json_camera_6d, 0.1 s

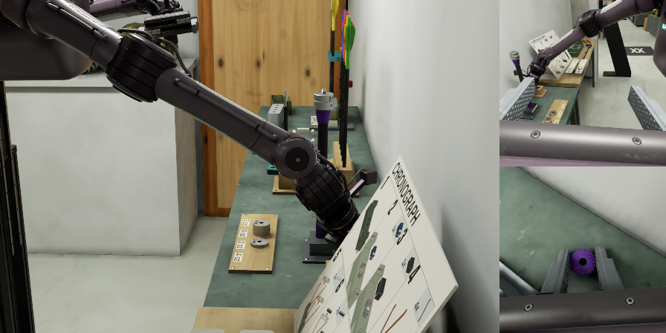R 226 169 1372, 52 63 57, 57 24 -78, 29. L -187 -309 1703, 10 36 -93, -98 17 -4, 110. Base. Camera 583, -1 -96 -29
{"right": {"position": [0.226, 0.169, 1.372], "rotation": [0.631, -0.738, 0.239, 0.574, 0.237, -0.784], "gripper": 0.029}, "left": {"position": [-0.187, -0.309, 1.703], "rotation": [-0.143, -0.918, -0.369, -0.985, 0.169, -0.039], "gripper": 0.110}, "base": [0.000, 0.000, 0.000]}

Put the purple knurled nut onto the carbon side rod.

{"right": {"position": [0.226, 0.154, 1.368], "rotation": [0.631, -0.738, 0.238, 0.573, 0.237, -0.785], "gripper": 0.000}, "left": {"position": [-0.187, -0.309, 1.703], "rotation": [-0.143, -0.918, -0.369, -0.985, 0.169, -0.039], "gripper": 0.110}, "base": [0.000, 0.000, 0.000]}
